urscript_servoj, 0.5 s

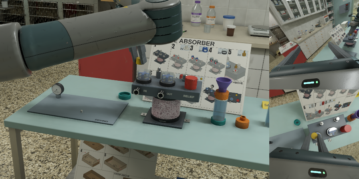R joints 108 55 -98 101 -97 85 62, 680 -381 235, 34 -10 -94, -28 -96 0, 27. L joints 57 35 -10 138 -124 89 19, 601 182 443, 83 -52 -20, -55 -82 -17, 128. Torso joints 674. Base. Camera -390 -825 575, 85 37 -37, 41 -91 3
servoj([1.8821, 0.9569, -1.7169, 1.7606, -1.6968, 1.4780, 1.0877]) # right
rq_move(200) # right
servoj([0.9916, 0.6171, -0.1721, 2.4101, -2.1719, 1.5466, 0.3396]) # left
rq_move(0) # left
set_torso([0.674])
set_base([0.000, 0.000, 0.0000])

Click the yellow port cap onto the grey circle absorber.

servoj([1.8575, 0.9571, -1.7144, 1.3462, -1.6865, 1.4299, 0.7584]) # right
rq_move(222) # right
servoj([0.9907, 0.6173, -0.1719, 2.4102, -2.1723, 1.5462, 0.3393]) # left
